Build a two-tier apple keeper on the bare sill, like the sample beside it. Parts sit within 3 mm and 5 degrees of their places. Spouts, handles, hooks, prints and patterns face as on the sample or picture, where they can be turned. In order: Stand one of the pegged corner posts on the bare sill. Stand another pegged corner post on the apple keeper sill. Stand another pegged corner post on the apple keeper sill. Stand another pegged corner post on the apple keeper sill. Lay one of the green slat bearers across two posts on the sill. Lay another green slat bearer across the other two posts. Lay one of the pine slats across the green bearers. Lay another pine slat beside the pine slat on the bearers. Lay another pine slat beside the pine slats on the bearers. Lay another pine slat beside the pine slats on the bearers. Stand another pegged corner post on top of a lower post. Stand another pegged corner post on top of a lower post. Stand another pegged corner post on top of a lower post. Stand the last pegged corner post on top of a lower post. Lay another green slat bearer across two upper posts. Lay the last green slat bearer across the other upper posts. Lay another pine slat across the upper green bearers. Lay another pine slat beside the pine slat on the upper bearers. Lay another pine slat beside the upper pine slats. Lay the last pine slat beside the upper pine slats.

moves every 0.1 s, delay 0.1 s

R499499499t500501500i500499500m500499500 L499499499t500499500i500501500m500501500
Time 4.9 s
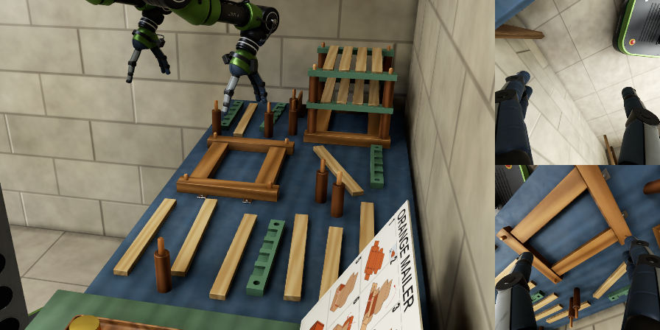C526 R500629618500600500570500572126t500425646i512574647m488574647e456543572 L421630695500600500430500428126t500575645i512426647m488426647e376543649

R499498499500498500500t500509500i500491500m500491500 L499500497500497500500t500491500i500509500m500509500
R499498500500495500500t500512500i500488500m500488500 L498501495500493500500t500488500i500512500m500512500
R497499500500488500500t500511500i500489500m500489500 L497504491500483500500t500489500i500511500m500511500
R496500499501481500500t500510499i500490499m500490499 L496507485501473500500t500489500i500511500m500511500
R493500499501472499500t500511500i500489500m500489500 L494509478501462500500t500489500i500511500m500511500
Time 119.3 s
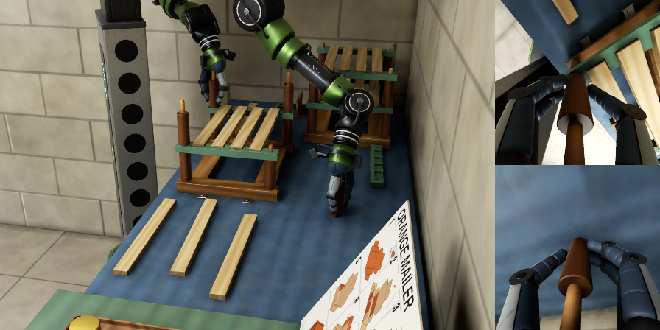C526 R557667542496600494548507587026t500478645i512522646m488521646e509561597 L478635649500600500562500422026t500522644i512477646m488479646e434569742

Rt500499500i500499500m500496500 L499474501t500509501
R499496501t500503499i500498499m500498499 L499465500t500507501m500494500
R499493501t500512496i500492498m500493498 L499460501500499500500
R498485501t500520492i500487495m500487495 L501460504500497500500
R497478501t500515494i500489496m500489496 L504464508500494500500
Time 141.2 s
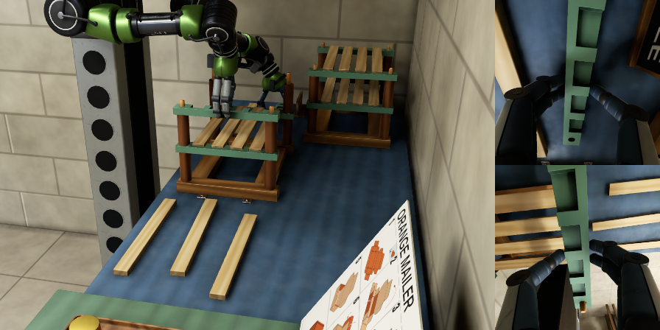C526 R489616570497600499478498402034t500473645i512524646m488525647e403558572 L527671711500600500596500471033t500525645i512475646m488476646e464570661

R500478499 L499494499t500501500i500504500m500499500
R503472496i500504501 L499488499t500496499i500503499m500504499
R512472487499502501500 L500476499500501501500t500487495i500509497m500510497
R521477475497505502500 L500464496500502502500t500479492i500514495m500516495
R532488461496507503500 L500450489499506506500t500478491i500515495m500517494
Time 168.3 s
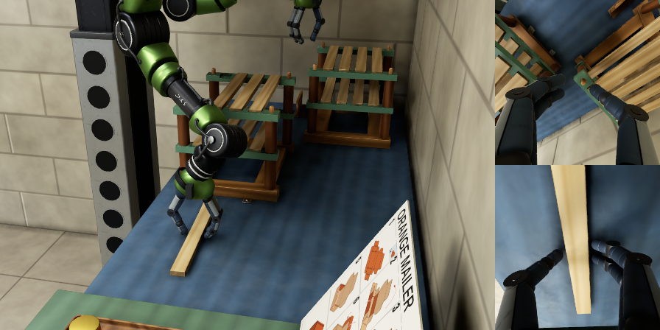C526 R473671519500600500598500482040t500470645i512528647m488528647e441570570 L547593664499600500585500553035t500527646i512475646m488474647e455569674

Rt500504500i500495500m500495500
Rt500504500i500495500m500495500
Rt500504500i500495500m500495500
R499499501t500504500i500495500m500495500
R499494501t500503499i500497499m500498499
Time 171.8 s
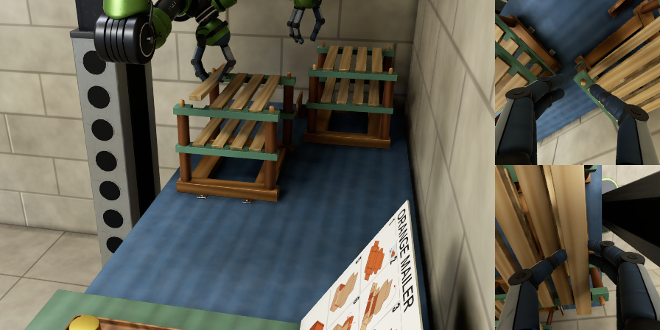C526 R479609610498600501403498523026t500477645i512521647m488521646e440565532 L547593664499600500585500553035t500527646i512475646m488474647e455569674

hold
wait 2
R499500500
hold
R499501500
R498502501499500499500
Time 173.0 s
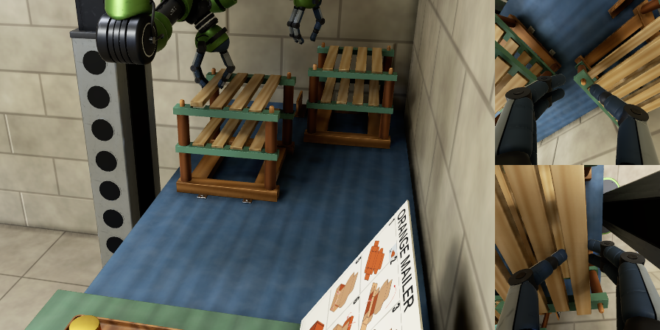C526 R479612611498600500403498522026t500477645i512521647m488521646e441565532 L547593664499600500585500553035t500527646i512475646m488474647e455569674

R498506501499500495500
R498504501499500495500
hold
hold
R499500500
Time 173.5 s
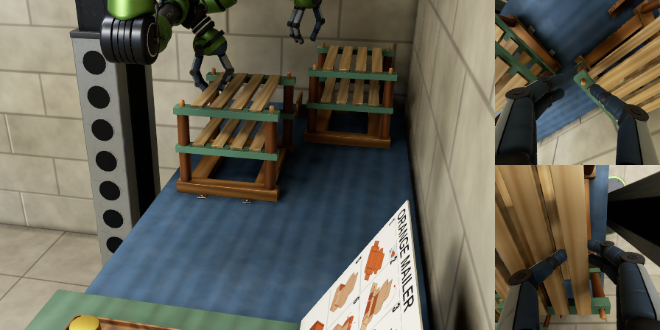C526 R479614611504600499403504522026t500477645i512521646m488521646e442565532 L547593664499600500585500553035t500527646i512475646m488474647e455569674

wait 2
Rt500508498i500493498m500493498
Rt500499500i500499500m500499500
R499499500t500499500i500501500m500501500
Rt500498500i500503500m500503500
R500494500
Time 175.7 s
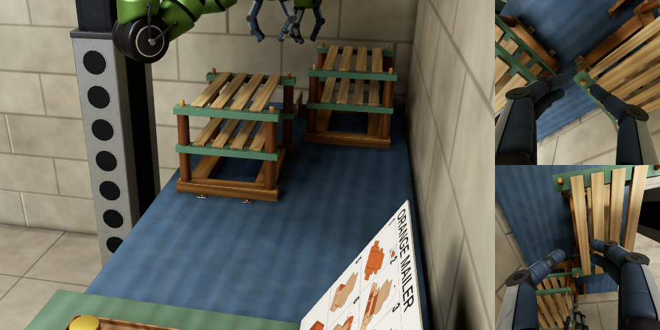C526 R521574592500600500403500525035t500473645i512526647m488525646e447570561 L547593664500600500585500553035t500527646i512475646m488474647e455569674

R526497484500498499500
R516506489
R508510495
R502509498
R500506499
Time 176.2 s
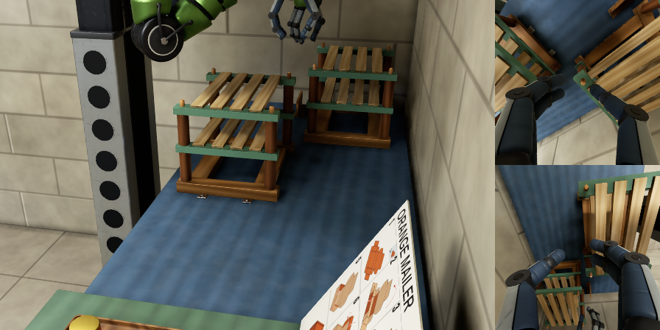C526 R531574586500600500403500523035t500473645i512526647m488525646e450570563 L547593664499600500585500553035t500527646i512475646m488474647e455569674

hold
hold
R499500500
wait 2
Rt500491500i500509500m500509500 Lt500508500i500491500m500492500
Rt500483500i500517500m500518500 Lt500517500i500483500m500484500
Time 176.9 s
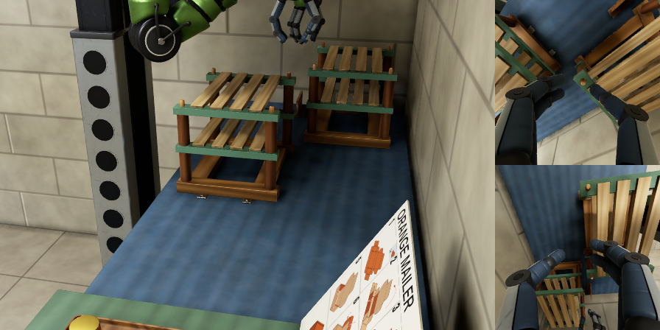C526 R531575586500600500403500523035t500473645i512526647m488525646e449570562 L548593664499600500585501553035t500527646i512475646m488474647e455569674

Rt500482500i500518500m500519500 Lt500519500i500481500m500482500
Ri500513500m500513500
Rt500494500
hold
hold
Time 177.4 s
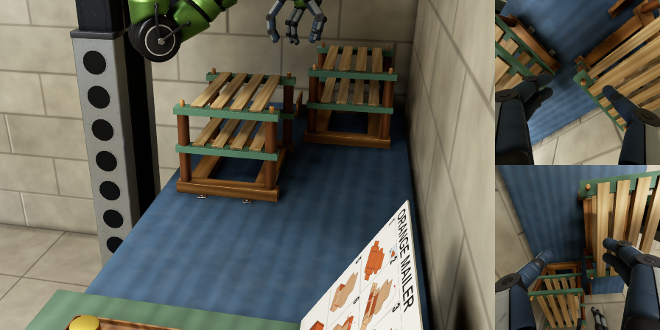C526 R531575586500600500403500523073t500454645i512545647m488545647e449570562 L548593664499600500585500553074t500546646i512455647m488456647e455569674

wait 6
L498499499
hold
hold
hold
hold
hold
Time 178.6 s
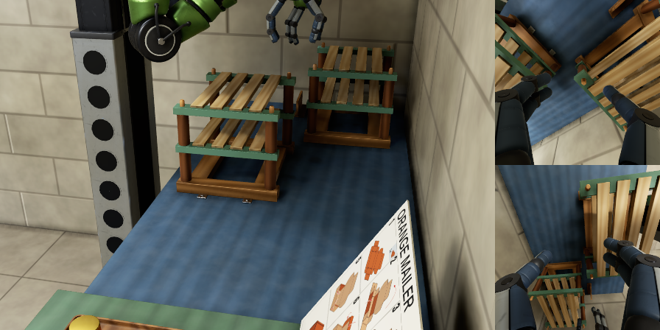C526 R531575586500600500403500523074t500454645i512545647m488545647e449570562 L547593664499600500585500553074t500547646i512455646m488455647e455569674

hold
hold
hold
hold
hold
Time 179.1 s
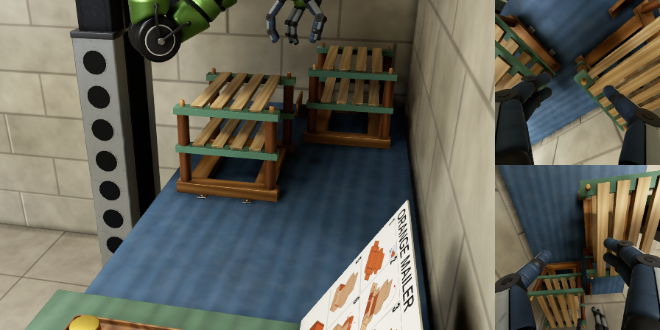C526 R531575586500600500403500523074t500454645i512545647m488545647e449570562 L547593664499600500585500553074t500547646i512455646m488455647e455569674

done
